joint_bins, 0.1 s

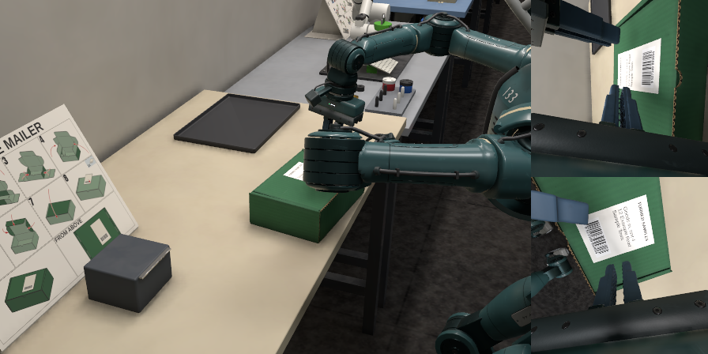R joints 96 22 -92 91 89 -87 -14, 496 -49 137, 13 2 -99, 99 -11 13, 10. L joints 99 37 -118 130 9 -59 11, 475 34 128, 79 -43 -44, -40 20 -90, 4. Torso joints 331. Base. Camera -5 1198 752, 42 -78 -46, -88 -47 -1

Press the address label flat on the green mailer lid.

131 145 129 137 129 126 134 52 139 146 120 127 129 151 120 32 127 128 128 128
